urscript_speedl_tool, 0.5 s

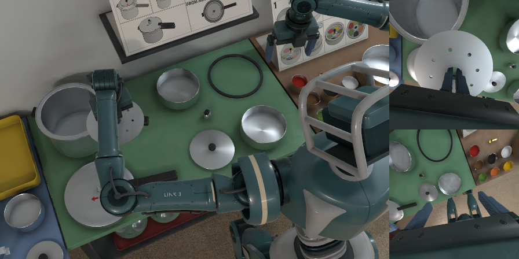R 273 941 821, 0 100 0, 98 0 21, 110. L -236 1081 684, -5 100 6, 90 1 44, 8. Base. Camera 1307, 0 86 52, 100 0 0

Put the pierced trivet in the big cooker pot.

speedl(in_tool([0.000, 0.000, 0.000, 0.00, 0.00, 0.00]), a=5) # right
rq_move(0) # right
speedl(in_tool([0.000, 0.000, 0.000, 0.00, 0.00, 0.00]), a=5) # left
rq_move(227) # left
set_base([-0.006, 0.027, -0.011])
